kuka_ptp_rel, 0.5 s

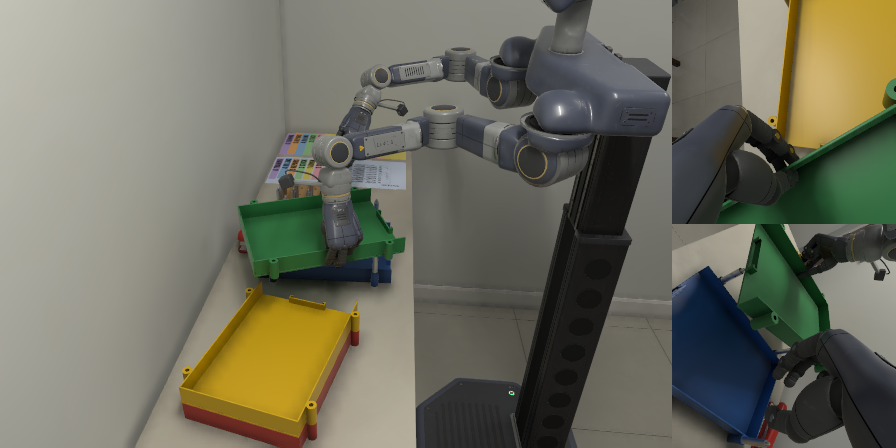R joints 66 86 -90 99 114 -52 -77, 498 -188 233, 42 6 -90, -3 100 5, 28, tips 15 26 124, 24 68 125, 6 68 125, -10 40 66, -21 39 60. L joints -49 82 88 84 -98 -88 80, 495 196 175, 14 -31 -94, 39 -86 34, 0, tips 15 -40 124, 24 -53 126, 6 -54 124, -10 -43 56, -22 -41 51. Torso joints 672. Base. Camera 384 1202 868, 9 -85 -52, -99 -10 0

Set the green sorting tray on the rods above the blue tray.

R: PTP_REL {A1 -0.06, A2 -0.07, A3 -0.12, A4 -0.01, A5 -0.11, A6 0.11, A7 0.01}
R: GRIP(27.2)
L: PTP_REL {A1 -5.89, A2 0.19, A3 -0.95, A4 -9.90, A5 0.02, A6 1.16, A7 -1.08}
SET_torso({t1 0.9})
